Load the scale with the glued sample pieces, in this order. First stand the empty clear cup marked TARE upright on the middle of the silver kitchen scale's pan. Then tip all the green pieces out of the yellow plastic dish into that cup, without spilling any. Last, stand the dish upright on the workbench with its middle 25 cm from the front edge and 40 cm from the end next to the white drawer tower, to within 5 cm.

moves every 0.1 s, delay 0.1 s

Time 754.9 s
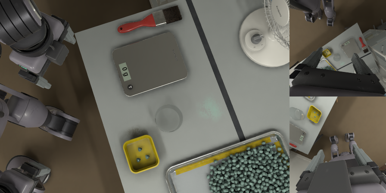C580 R439669229500600500456500410094e391627175 L452658293500600500545500590094e415623353

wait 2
L503501501499498500500
L507502504497495499500
L511503506496492499500e506510510
L515505508494489499500e509515513
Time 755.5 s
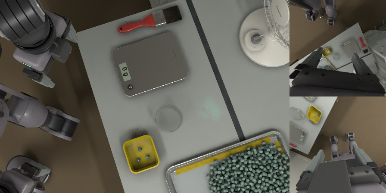C580 R439669229500600500456500410094e391627175 L454658294501600497540502592094e416623354

L519507510493485499500e510519516
L523510512491482499500e510523518
L526513513490479500500e512528519
L529517514489477501500e514533519
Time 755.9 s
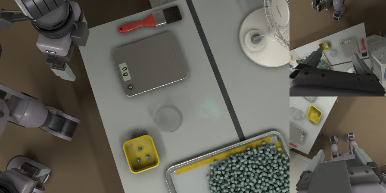C580 R439669229500600500456500410094e391627175 L462661298504599486519513597094e420631360

L531520514488475502500e515537519
L532525513487473503500e516541518
L533530511487472505500e516545516
L533534508486472507500e517548512
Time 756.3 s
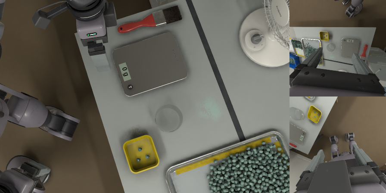C580 R439669229500600500456500410094e391627175 L476671304508595470481531593094e426646368

L533538505486471508500e518552508
L532541501486471510500e516554505
L529544496487471512500
L526546491487473513500
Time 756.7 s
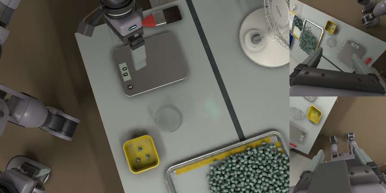C580 R439669229500600500456500410094e391627175 L490687306511589455441542569094e433668372

L523547486488474513500e512556492
L520546482489475514500e512554487
L517543477489477514500e510549484
L513541474490480514500e508544482
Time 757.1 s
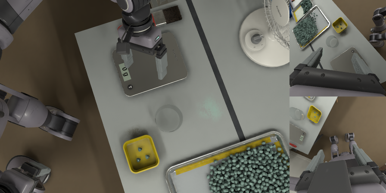C580 R439669229500600500456500410094e391627175 L499706301512582445413535534094e438690369

L510538472491482513500e506541480
L507533471492484512500e505537479
L505529471493486511500e503533479
L503525473494488510500e502527481
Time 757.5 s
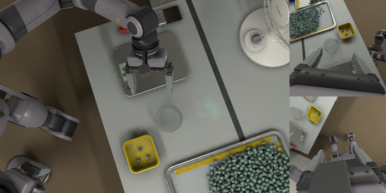C580 R439669229500600500456500410094e391627176 L503722289512577437402520506094e441708361

L501520476495490509500e501522483
L500515480496492507500e501518486
L500511484497494505500e500513489
L500507489498497503500e500508493
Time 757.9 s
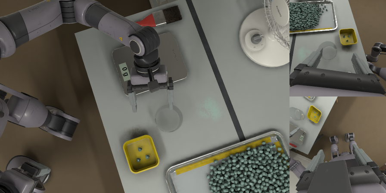C580 R439669229500600500456500410094e391627175 L503730281511574434401509493094e442718353

L500503495499498502500e500504496
hold
hold
L501506497500501500460
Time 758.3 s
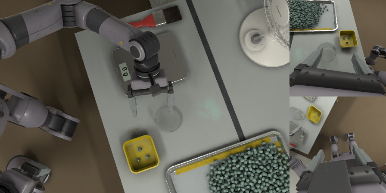C580 R439669229500600500456500410094e391627175 L504732278511573433401505489094e442720351

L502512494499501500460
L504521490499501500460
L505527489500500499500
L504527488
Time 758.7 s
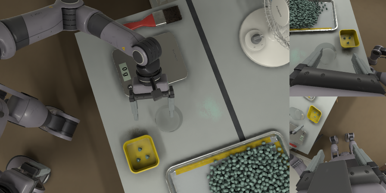C580 R439669229500600500456500410094e391627175 L505738275510573432401505490087e442722349

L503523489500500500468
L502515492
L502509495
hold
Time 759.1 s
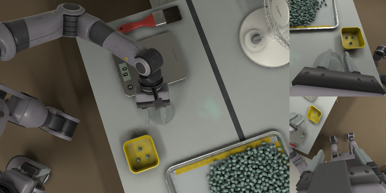C580 R439669229500600500456500410094e391627176 L506746271511572432401505490040e442725346

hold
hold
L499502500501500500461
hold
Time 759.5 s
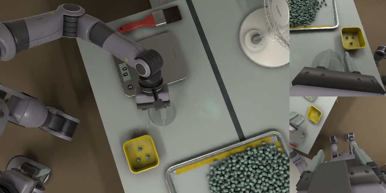C580 R439669229500600500456500410094e391627175 L506747271511572432401506490040e442726345

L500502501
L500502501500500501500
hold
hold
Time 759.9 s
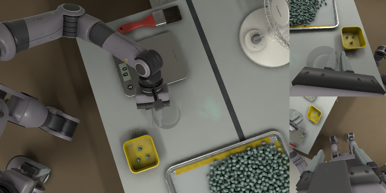C580 R439669229500600500456500410094e391627175 L506747271511573432401506490017e442726345

hold
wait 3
L499493503500498500500
L499486507500496500500
L498476517500491500500
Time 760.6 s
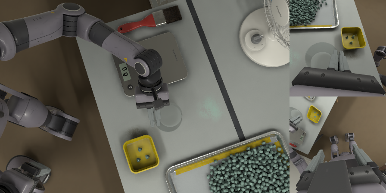C580 R439669229500600500456500410094e391627175 L506746272512573433401505488008e441725346

L496472527500485500500e486491524
L494475538500480500500e476491530
L493483546500479500500e469492530
L494492552500478501500e462497526
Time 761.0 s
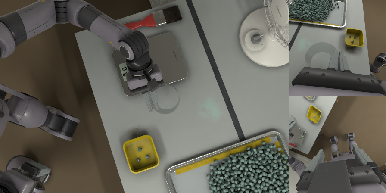C580 R439669229500600500456500410094e391627176 L504735284527573437406506466008e436722355

L493500553500478501500e459506517
L494510551500478500500
L495517546500479500500
L497520535500483501500
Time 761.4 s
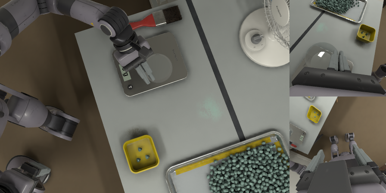C580 R439669229500600500456500410094e391627175 L501735302543573446418505442008e419724363

L499520523500488501500
L500515511
L500509504
hold
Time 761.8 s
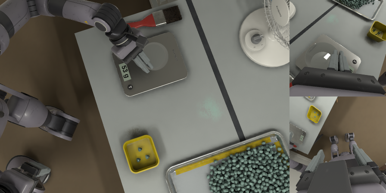C580 R439669229500600500456500410094e391627175 L500742313551573454430505429008e409728362

L500504501
hold
hold
L500500500500500500500
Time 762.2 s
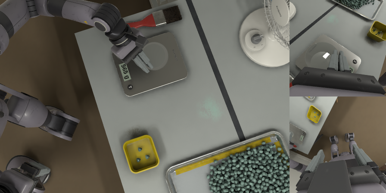C580 R439669229500600500456500410094e391627175 L500742313552572454430505429007e409728362

hold
hold
hold
L500500500500500500525
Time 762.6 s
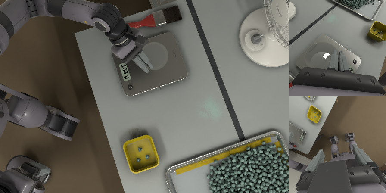C580 R439669229500600500456500410094e391627175 L500742313552572454430505429007e408728362

hold
hold
hold
hold
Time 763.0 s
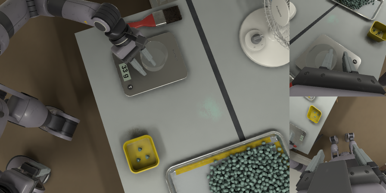C580 R439669229500600500456500410094e391627176 L500742313552572454430505429033e408728362

L499497501
L498492502501500500500
L495483499501502500500
L491474493501504500500
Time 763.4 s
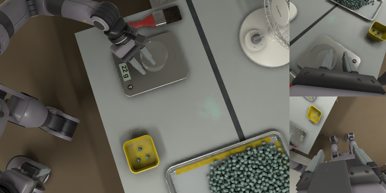C580 R439669229500600500456500410094e391627176 L500740313552573455430505429032e409728363

L488473480502507500500
L486477466503509499500
L485486455502510499500
L486492451502510499500
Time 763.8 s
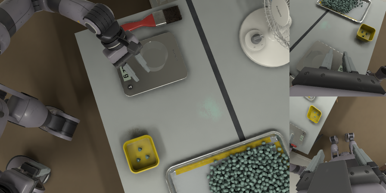C580 R439669229500600500456500410094e391627176 L494730303547574452423508437032e414723365

L486496449501509499500
L487499448501508499500
L486502447501508499500
L487503447501509499500
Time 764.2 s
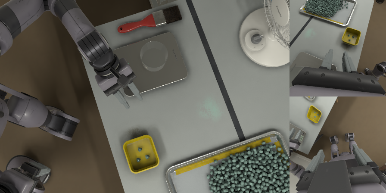C580 R439669229500600500456500410094e391627176 L489729282542575448416510447032e425719364

L488505447501509499500
L488508447501509499500
L489512450502509499500
L490515455502510499500
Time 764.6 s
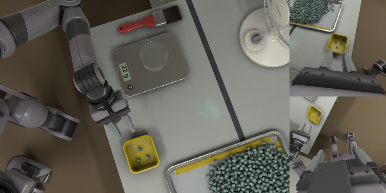C580 R439669229500600500456500410094e391627176 L483732261536576445410513458032e439721353

L493515466501509499500
L496513478501507499500
L499508489
hold
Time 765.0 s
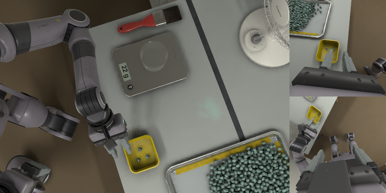C580 R439669229500600500456500410094e391627176 L481739248531577444406515469032e444727341

hold
hold
L501506498
L502512495
L503521491e493511493
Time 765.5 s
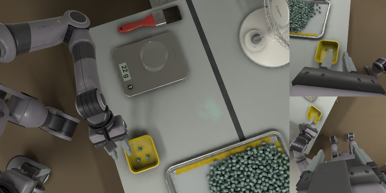C580 R439669229500600500456500410094e391627175 L481740248531577444406515469032e444728340

L504527489
L505527489
L505523491
L503515493
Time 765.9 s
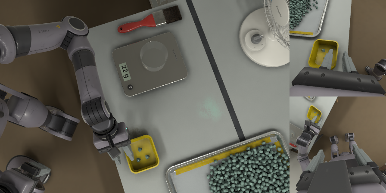C580 R439669229500600500456500410094e391627175 L483750244531577444406515469032e441732337

L502509496
L501504498
hold
hold
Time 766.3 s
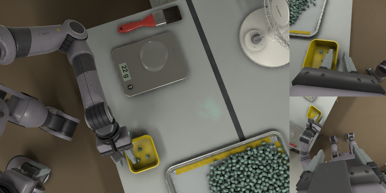C580 R439669229500600500456500410094e391627175 L484754242531577444406515469032e440734335

L500500500500500500468
hold
hold
hold
hold
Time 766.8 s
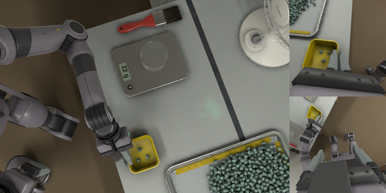C580 R439669229500600500456500410094e391627175 L484755242531577444406515469004e440734335

hold
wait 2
L500493502500499501500
L500484504500497503500
L500473507500492506500
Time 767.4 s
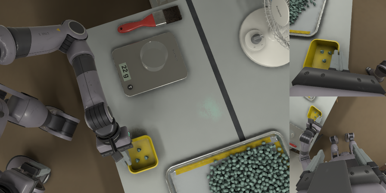C580 R439669229500600500456500410094e391627175 L484754242531577444406514468003e440733335

L499467511500488509500
L499464518499484511500
L500467525499482513500
L501470532499481514500
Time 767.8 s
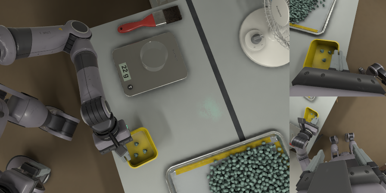C580 R439669229500600500456500410094e391627175 L484741246530580448412503453003e445731334

L503473538500480515500
L504477545500480515500e503483521
L506481549500481515500e500476533
L507484553499481514500e495468543
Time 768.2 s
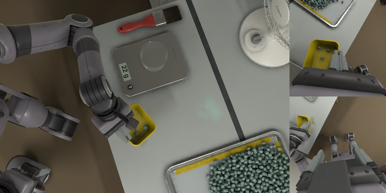C580 R439669229500600500456500410094e391627175 L484729262527585455429486431003e447725339

L508487554499481514500e490468543
L509490555500481514500e485466542
L510492555500481515500e483470536
L511495553500481514500e484480525
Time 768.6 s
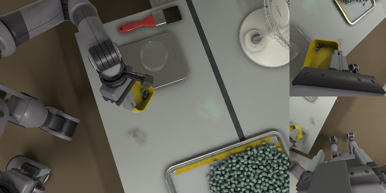C580 R439669229500600500456500410094e391627175 L487723281522589460451474417003e443712356

L511498548500483513500e486485519
L509499536500487510500e489483516
L506500524500491506500
L503500511
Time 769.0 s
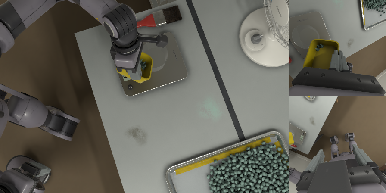C580 R439669229500600500456500410094e391627175 L492721303513592463482466408003e437704366

L501501504
hold
hold
L501497501500499501500
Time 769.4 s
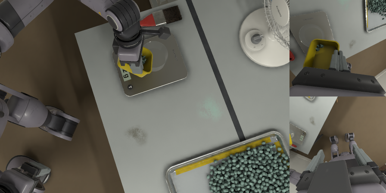C580 R439669229500600500456500410094e391627175 L493721306513592464486466407003e436703366

L503495503498497501500
L506493504496495503500
L508493504494493507500
L511493503492491510500
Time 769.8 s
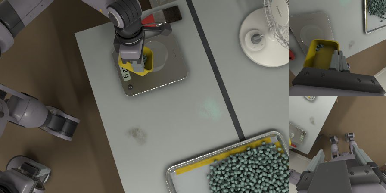C580 R439669229500600500456500410094e391627175 L494719307512592462490463408003e437703366

L513495503490490512500
L513497503489489512500
L513497504488489512500
L513498505488489511500
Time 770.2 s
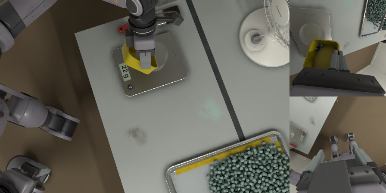C580 R439669229500600500456500410094e391627175 L499716308504587451511451414003e440702365

L513499507488489511500
L512500508487490511500
L512500509487490510500
L512499510487489509500
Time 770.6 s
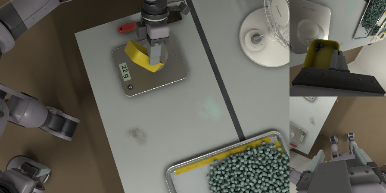C580 R439669229500600500456500410094e391627175 L504716311500578438530441425003e441704363

L511499510487489509500
L510499511486489509500
L509499512485489508500
L508499513485489507500
